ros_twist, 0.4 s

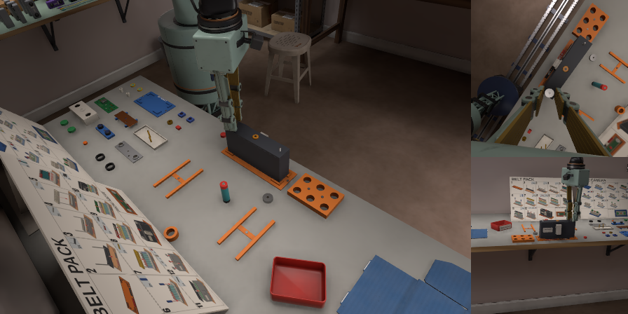R 572 -350 121, 0 0 -100, 45 -89 0, 31. Base. Camera 1051 -761 606, -54 46 -71, 71 70 -9

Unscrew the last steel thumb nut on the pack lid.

twist: {linear: {x: 0.000, y: 0.000, z: 0.000}, angular: {x: 0.00, y: 0.00, z: -1.54}}
gripper: {position: 0.031}
cmd_vel: {linear: {x: 0.000, y: 0.000}, angular: {z: 0.000}}
